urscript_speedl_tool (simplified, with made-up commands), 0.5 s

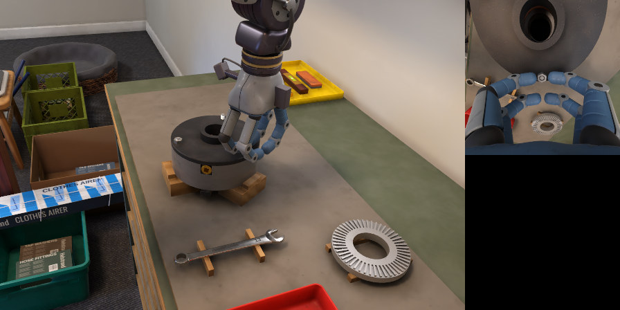R 52 377 567, 0 100 0, 65 0 76, 16, tips 18 -16 130, 18 16 132, -18 10 129, -18 -10 129. Base. Camera 483, 2 56 83, 100 -4 0

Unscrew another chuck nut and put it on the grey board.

speedl(in_tool([0.013, -0.029, 0.000, 0.00, 0.00, 1.86]), a=5)
rq_move(248)
set_thumb([0.000, 0.015, 0.000])
set_index([0.000, -0.013, -0.002])
set_middle([0.000, -0.010, 0.002])
set_ring([0.000, 0.010, 0.002])
set_base([0.000, 0.000, 0.000])
